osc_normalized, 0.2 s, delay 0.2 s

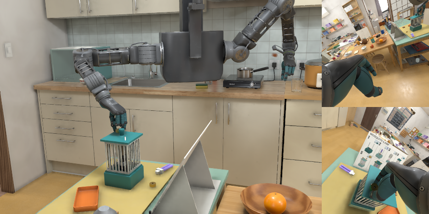R 457 -403 229, -1 0 -100, 65 76 -1, 12, tips 15 28 125, 15 67 126, 7 44 74, -10 40 66. L -17 546 332, -2 -17 -98, -99 17 0, 23, tips 15 -20 124, 15 -73 125, 7 -43 74, -10 -40 66. Base. Camera 1830 -353 644, -97 9 -23, 10 99 -3

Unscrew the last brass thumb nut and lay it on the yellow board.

[0.001, 0.001, 0.006, -0.003, -0.001, 0.630, 1.00, -0.003, -0.001, 0.000, 0.000, 0.000, 0.000, 0.001, 0.001, -0.014, 0.000, 0.000, -0.011, 0.000, 0.000, 0.000, 0.000, 0.000, 0.000, 0.51, 0.000, 0.000, 0.000, 0.000, 0.000, 0.000, 0.000, 0.000, 0.000, 0.000, 0.000, 0.000, 0.000, 0.000, 0.000]
